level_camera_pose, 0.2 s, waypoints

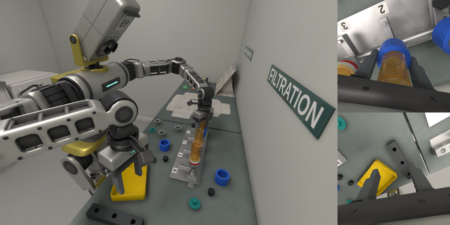R -98 351 287, 0 100 0, -55 0 -84, 55. L 183 478 719, 0 100 0, 77 0 63, 58. Base. Camera 594, 1 46 89, 100 -1 0
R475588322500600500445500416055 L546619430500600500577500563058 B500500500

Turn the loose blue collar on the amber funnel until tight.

R475588322500600500446500416055 L545619430500600500580500560068
